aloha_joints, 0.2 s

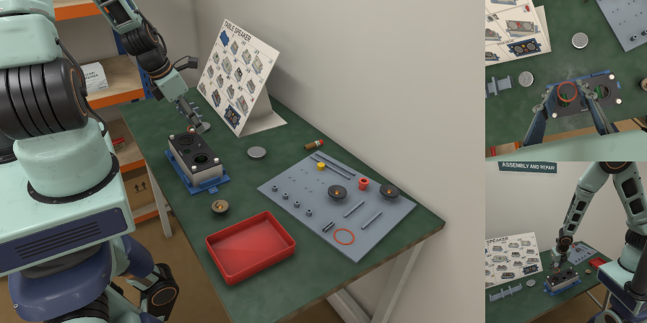R joints -84 32 -32 134 -9 5 63, 327 285 129, 37 3 -93, 8 -100 0, 46. Torso joints 415. Base. Camera 119 -537 635, 31 72 -62, 91 -42 -3
[-1.464, 0.562, -0.560, 2.342, -0.165, 0.082, 1.096, 0.34, 0.415, 0.000, 0.000, 0.000]

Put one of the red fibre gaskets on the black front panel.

[-1.585, 0.596, -0.592, 2.349, -0.122, 0.077, 1.155, 0.32, 0.415, 0.000, 0.000, 0.000]
